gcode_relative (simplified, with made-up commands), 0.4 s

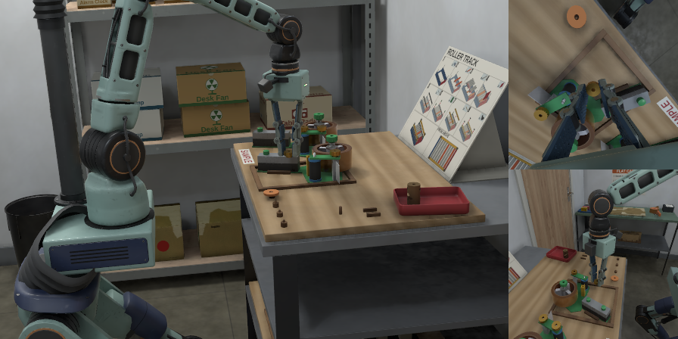R 431 165 105, 1 1 -100, -87 49 0, 23. Base. Camera 160 -1558 614, 10 95 -31, 99 -12 -5

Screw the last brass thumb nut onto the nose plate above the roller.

G91 G1 X15.3 Y-6.9 Z30.8 A-0.4 B0.0 C49.0 S14.2
